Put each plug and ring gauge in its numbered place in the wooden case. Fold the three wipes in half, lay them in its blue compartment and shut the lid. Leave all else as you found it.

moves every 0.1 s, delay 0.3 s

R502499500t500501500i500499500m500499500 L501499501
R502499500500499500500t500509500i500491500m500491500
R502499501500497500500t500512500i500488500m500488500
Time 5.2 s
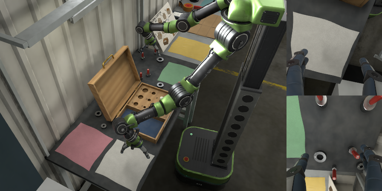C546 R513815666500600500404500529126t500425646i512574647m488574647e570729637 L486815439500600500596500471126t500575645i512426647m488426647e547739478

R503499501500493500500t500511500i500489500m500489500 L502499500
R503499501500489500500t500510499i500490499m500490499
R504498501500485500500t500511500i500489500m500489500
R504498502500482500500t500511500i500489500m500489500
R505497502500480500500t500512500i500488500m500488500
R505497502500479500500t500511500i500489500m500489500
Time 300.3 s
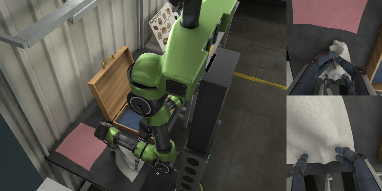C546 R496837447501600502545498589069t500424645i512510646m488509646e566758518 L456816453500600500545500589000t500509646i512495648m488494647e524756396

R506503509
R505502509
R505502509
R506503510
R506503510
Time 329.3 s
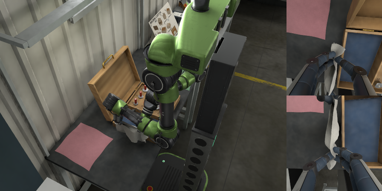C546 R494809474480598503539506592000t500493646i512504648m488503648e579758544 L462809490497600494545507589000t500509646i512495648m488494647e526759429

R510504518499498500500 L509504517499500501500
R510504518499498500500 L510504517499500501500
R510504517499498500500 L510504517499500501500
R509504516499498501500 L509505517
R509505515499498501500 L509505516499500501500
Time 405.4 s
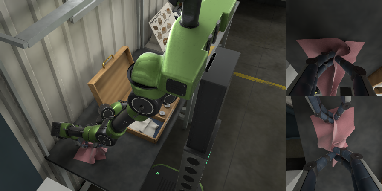C546 R435814452488599500545506589000t500495645i512505647m488506647e531756498 L411831465533594489544496590000t500509647i512494648m488493648e459746426

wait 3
R502499500 L502498500
R503498499 L502496500501500501500
R504497499 L502492500501500502500
R505496498 L503489499501500502500
R507495498501500501500 L503486499501500503500
R508495498 L504484499502499503500
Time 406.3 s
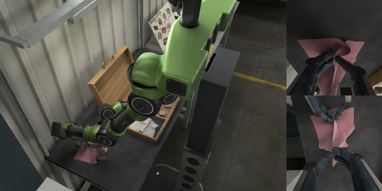C546 R435814452488599500545506589000t500495645i512505647m488506647e531756498 L411831465533594489544495590000t500509647i512494648m488493648e459747426

R508494497 L504483499502500504500
R507494497 L504483499502500504500
R507494497 L504482499502500504500
R508494498 L504482499502500504500
R508494498 L505482499502500503500
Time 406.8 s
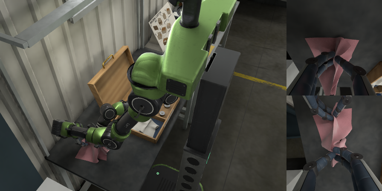C546 R437812451487599500545505589000t500495645i512505647m488506647e533757498 L411826464529595491544495590000t500509647i512494648m488493648e465750423

R509494498501499501500 L505482499502500503500
R510493498 L507482499501500503500
R511492498 L508482499501500503500
R511491498 L510483498501500502500
R511492498500499500500 L511482498501500502500
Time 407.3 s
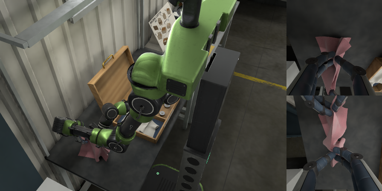C546 R440810450487599501544505589000t500495645i512505647m488506647e536757499 L413818464523597494544495590000t500509647i512494648m488493648e473754420

R512492498500498501500 L511482498501500502500
R512492498 L511482498501500502500
R512491497501499501500 L511482498501500502500
R513492497501499500500 L512483498501500502500
R515493497 L514485498501500502500
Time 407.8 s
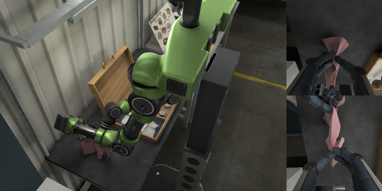C546 R444807449486599501543505590000t500495645i512505647m488506647e538758500 L416811463520598496544495590000t500509647i512494648m488493648e478755418

R518494498500499500500 L517487497501500502500
R521494497 L520490497
R525495496 L524492497
R527496496 L527494497
R528496496 L528496496
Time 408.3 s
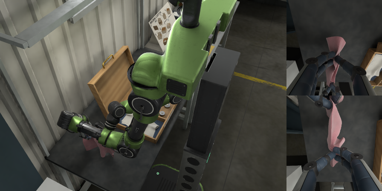C546 R449804448485599502542504591000t500495645i512505647m488506647e542759501 L421804462516599497544495590000t500509647i512494648m488493648e484757416

R529497496 L529497496
R529497496 L529497496
R529497496 L529497496501500501500
R529497496 L529497496
R529497495 L529497496
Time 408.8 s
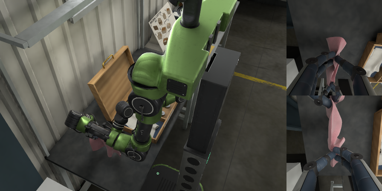C546 R460802446485599502542505591000t500495645i512505647m488506647e550759504 L431802460516599498544495590000t500509647i512494648m488493648e494759412

R528497496 L528496496
R527497496 L526497496
R524498497 L523497497
R518498497 L518498497
R513498498 L513498498
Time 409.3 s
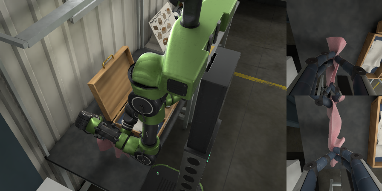C546 R473801444485599502542505591000t500495645i512505647m488506647e558759510 L444801459515599499544495590000t500509647i512494648m488493648e506759407

hold
hold
hold
hold
hold
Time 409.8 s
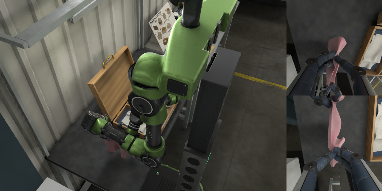C546 R479800443485599502542505591000t500495645i512505647m488506647e560759512 L450800458515599499544495590000t500509647i512494648m488493648e510759405

R501500499
R501501499
hold
hold
hold
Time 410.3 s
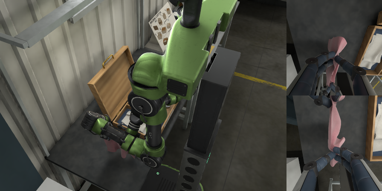C546 R479800443485599502542505591000t500495645i512505647m488506647e560759512 L450800458515599499544495590000t500509647i512494648m488493648e510759405

hold
hold
B500499500
B500491500
B500476500
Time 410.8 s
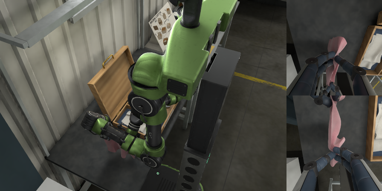C546 R479801443485599502542505591000t500495645i512505647m488506647e560759512 L450800458515599499544495590000t500509647i512494648m488493648e510759405

B500462500
B500453500
B500451499
B500456499
B500468500
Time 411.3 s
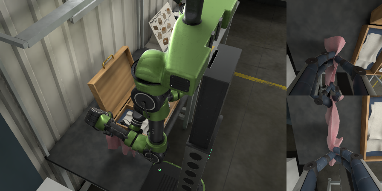C546 R484801452486599502542504591000t500495645i512505647m488506647e565759521 L455801467515599499544494590000t500509647i512494648m488493648e514759413

L498501493 B500485500
hold
hold
R500500497501500500500
R503499503
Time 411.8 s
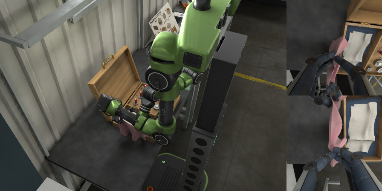C546 R492801470485599501542505591000t500495645i512505647m488506647e573759538 L463800485515599498544495590000t500509647i512494648m488493648e523759431

hold
hold
hold
hold
hold
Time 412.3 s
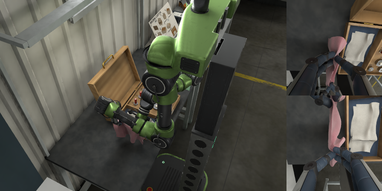C546 R492801468485599502542504591000t500495645i512505647m488506647e573759538 L463800483515599498544495590000t500509647i512494648m488493648e523759430

hold
hold
hold
hold
hold
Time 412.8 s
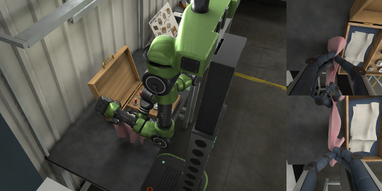C546 R492801468485599502542504591000t500495645i512505647m488506647e573759538 L463801483515599499544495590000t500509647i512494648m488493648e523759430

hold
hold
hold
hold
hold
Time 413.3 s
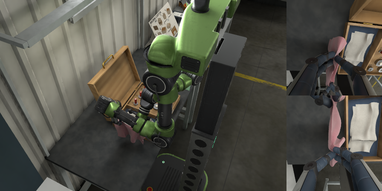C546 R492801468485599502542504591000t500495645i512505647m488506647e573759538 L463800483515599498544495590000t500509647i512494648m488493648e523759430

R502501501 L502501501500500501500
R502503503499500500500 L502503502500500502500
R503507505498500500500 L503506504501500503500
R505510508497500500500 L505510507502500505500
R506513510497499500500 L506513509502500506500
R507514512496499500500 L507515511502500507500
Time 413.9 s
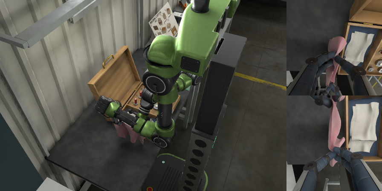C546 R492801469485599501542505591000t500495645i512505647m488506647e574759538 L463801484514599499544495590000t500509647i512494648m488493648e524759430

R507514514496499500500 L508514512502501506500
R508513515 L508513514502501505500
R508511516497500500500 L508510515501500504500
R509508516 L509508516500500503500
R509506516498500501500 L510506516499500502500
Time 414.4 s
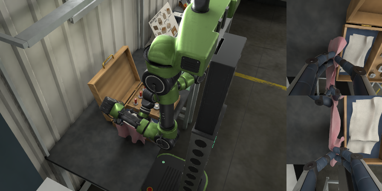C546 R494806473486599497541509591000t500495645i512505647m488506647e579758541 L465806488506600501545496589000t500509647i512494648m488493648e527759427

R510505517 L510505516
R510505517499500501500 L509505517499500501500
R510506517499500501500 L509505517499500501500
R509506517 L509505517
R509506517499500501500 L509505517499500501500
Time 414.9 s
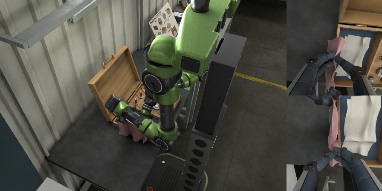C546 R497810480485599493541512591000t500495645i512505647m488506647e586756544 L468810494502600500545499589000t500509647i512494648m488493648e527758425

R509506517 L509505517
R510506516499500501500 L509506517
R509506516 L510506516499500500500
R509506516499500500500 L509506516
R509506516499499500500 L509506516499500501500
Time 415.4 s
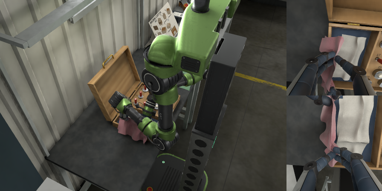C546 R501812487484598492541514590000t500495645i512505647m488506647e594754546 L472812502501600498545501589000t500509647i512494648m488493648e524759426

R509506517 L509506517
R509507516499500501500 L509506516499500501500
R509508515 L508507515
R508509513499500501500 L507508513
R506510511 L506510511
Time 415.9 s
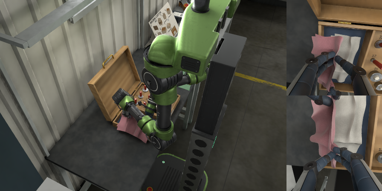C546 R505815494484598490540516590000t500495645i512505647m488506647e601752545 L476815509500600497545503589000t500509647i512494648m488493648e521759427

R505511509499500500500 L505511509500500500500
R504512507 L505512507
R503509504
hold
L500501500
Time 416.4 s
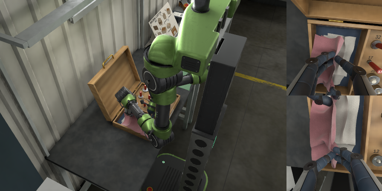C546 R507819500483598489540517590000t500495645i512505647m488506647e606750542 L478819514500600496545504589000t500509647i512494648m488493648e519759429

hold
hold
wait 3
L500500499
R500500499
hold
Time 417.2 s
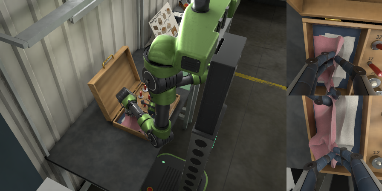C546 R508821501483598488540518590000t500495645i512505647m488506647e607750541 L479821515500600496545504589000t500509647i512494648m488493648e519759430

L500500499
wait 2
R501500500 L501501500499500500500
R502502502 L501502501
R503505504 L502504503
R504507506499500501500 L503506504
R505508508 L503508506499500501500
R505509508 L504509506
R505509508 L504509507
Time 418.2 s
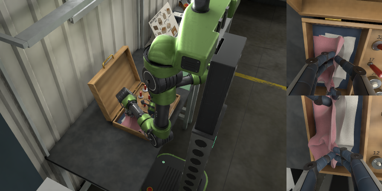C546 R508822501483598488540518590000t500495645i512505647m488506647e607750540 L479822516500600495545505589000t500509647i512494648m488493648e518759431

R505509508 L504509506
R505509508501499500500 L504508507
R505509508 L504508507
R505509508 L504508507500500500500
R505508507 L504508506
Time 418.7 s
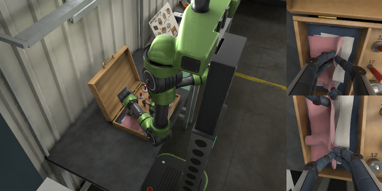C546 R510826505482598487540519590000t500495645i512505647m488506647e609749537 L480826518499600494545506589000t500509647i512494648m488493648e517759432

R504506506 L503506505
R502504504 L502504503
hold
L501501500
hold
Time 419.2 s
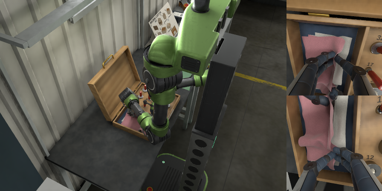C546 R512829508482598488539518590000t500495645i512505647m488506647e610749533 L482829521499600494545506589000t500509647i512494648m488493648e516759434

hold
R501500500
hold
R501500499501501499500t500519489i500485492m500484492 Lt500477488i500517491m500518491
R500499498502501499500t500507495i500495496m500494496 L500499500t500489493i500507495m500507495
R499499497504501498500t500493499i500507499m500505499 L500498499501500500500t500503498i500494498m500496498
R499498496506501497500t500488501i500511500m500510500 L500498499502500499500t500508499i500490499m500492499
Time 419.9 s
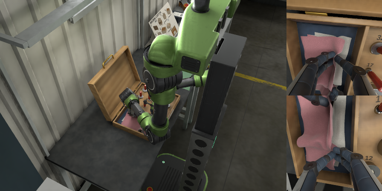C546 R512830509482598488539518590000t500495645i512505647m488506647e610749533 L482830522499600494545506589000t500509647i512494648m488493648e516759435

R498498496506501496500t500487501i500512500m500511500 L500498499503500499500t500510500i500489500m500491500
R498498496505501497500t500491501i500508500m500508500 Lt500507501i500492501
R499498497504501498500t500497500i500503500m500503500 L501499499502500499500i500497500m500497500
R500499498 L501499499
Ri500499500
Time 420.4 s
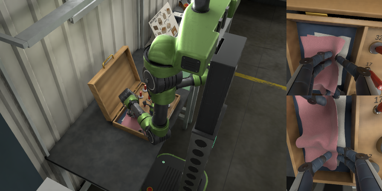C546 R512830508486599495541510591016t500483645i512516646m488516646e608750538 L482830522500600496545503589016t500517646i512484646m488485647e516759434

Lt500499500
Rm500499500
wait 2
R500498500 L500498500
R501497500500499500500 L500496500
R501495501 L501494501
R502493502 L502493502
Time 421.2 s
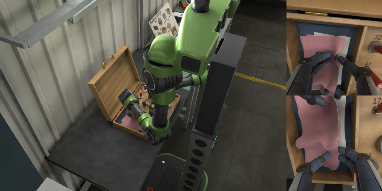C546 R512829508487599497542508591016t500482645i512516646m488516646e607750539 L482829522501600497545502589016t500517646i512484646m488484647e516759434

R503492504 L503492504
R504491506 L504491506
R505492507 L504491507
R504491506 L504491506
R504489503 L503489504
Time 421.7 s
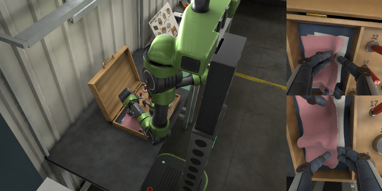C546 R512827508487599497541508591016t500482645i512516646m488516646e608749538 L482827522501600497545502589016t500517646i512484646m488484647e516759434

R503486501 L502487502
R502484498 L501484500
R502482495 L500482498
R501480492 L498480495
R501479490 L496479493501500500500
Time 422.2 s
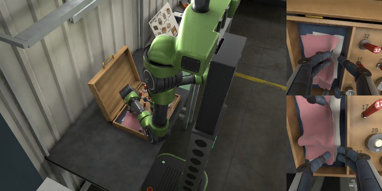C546 R513823511487599497541508591016t500482645i512516646m488516646e611748536 L484823525501600497545502589016t500517646i512484646m488484647e516759435

R500477487 L494477491
R499477486501500500500 L494477490
R499477486 L493477490501500499500
R499479487 L494479490
R499482489 L495482492
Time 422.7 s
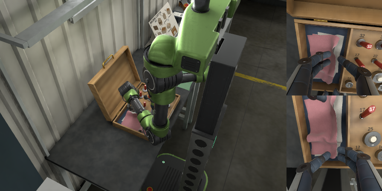C546 R514815508487599497541508591016t500482645i512516646m488516646e612747540 L483815523501600498545501589016t500517646i512484646m488484647e516759433

R500487492 L497487494
L498493496
hold
hold
R500499499
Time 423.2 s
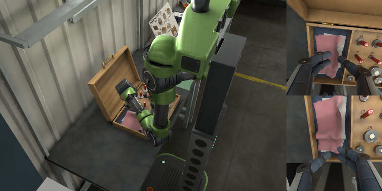C546 R513807503487599498541507591016t500482645i512516646m488516646e610748546 L480807520501600499545500589016t500517646i512484646m488484647e517759432

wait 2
B500498500
L501499499 B499492500
B498484500
R502500502500500500500 B498476500
B497468500
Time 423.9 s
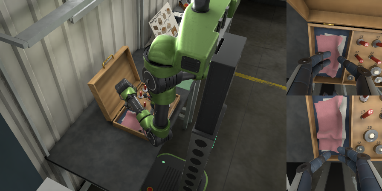C546 R513806503487599498541507591016t500482645i512516646m488516646e610748546 L480806520502600499545500589016t500517646i512484646m488484647e517759432

R503500503 B496460500
B496453501
B495448501
B494444500
B494441500
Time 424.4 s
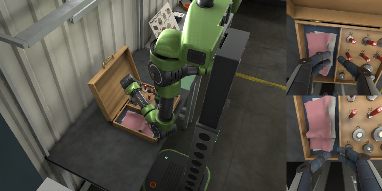C546 R521806515488599498541507591016t500482645i512516646m488516646e618748558 L488806531502600499545500589016t500517646i512484646m488484647e525759445

B494438501
B494436501
B494436500
B494437500
B494439500
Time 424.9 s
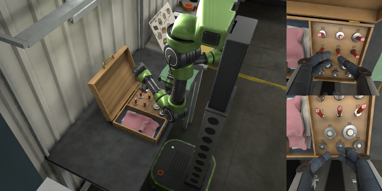C546 R540806544488599498541507591016t500482645i512516646m488516646e638748591 L506806561502600499545500589016t500517646i512484646m488484647e546759477

B494442500
B495447500
B496452501
B496458501
B496465500
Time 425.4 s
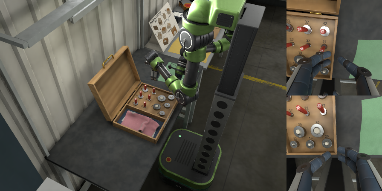C546 R557806571487599498541507591016t500482645i512516646m488516646e652748614 L523806587501600499545501589016t500517646i512484646m488484647e561759500

B497473500
B498480500
B499489500
hold
hold
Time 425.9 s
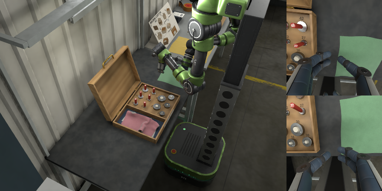C546 R568806589487599498540507591016t500482645i512516646m488516646e664748633 L535806606501600499545501589016t500517646i512484646m488484647e572759518

R500502499t500497500i500503500m500503500 L500502500t500503500i500498501m500498500
R503505504500500499500t500489500i500512500m500512500 L502505504t500511500i500490501m500489500
R507510510500501498500t500481500i500520500m500520500 L505510511t500519500i500481500m500481500
R510515513500501497500t500475500i500526500m500526500 L507515515500500501500t500525500i500475500m500475500
R511519515500502496500t500479500i500522500m500522500 L508518517t500522500i500477500m500477500
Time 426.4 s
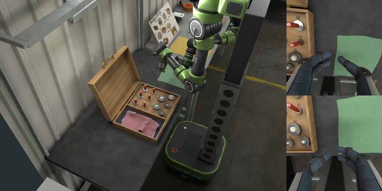C546 R569806590488599498540507591017t500482645i512516646m488516646e665748635 L536806607502600499545500589016t500517646i512484646m488484647e574759520

R511520515500502496500t500486500 L508520517500500501500
R511521515500502496500 L507521517500500501500t500507499
R511521515501501496500 L508521518500500501500
R511521516501501496500 L508521518500500501500
R511521516501502496500 L508521518
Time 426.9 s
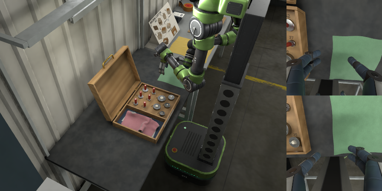C546 R573812596492600498542505590073t500454646i512544647m488544647e669747630 L538812613501600499545501589072t500546646i512456647m488456647e572759523

R510521515500502496500 L507521516500500501500
R509521512 L506521514
R506521509500501498500 L505521511
R505520507 L504520508
R504519505 L503519507
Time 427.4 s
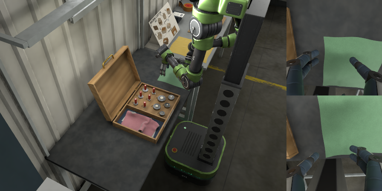C546 R578821603498600499545502589077t500452646i512547647m488546646e671746623 L541821621500600498545502589078t500548645i512453647m488453647e570759528

R504518505 L502518505
R503515503 L502514504
R502511502 L501510503
hold
hold
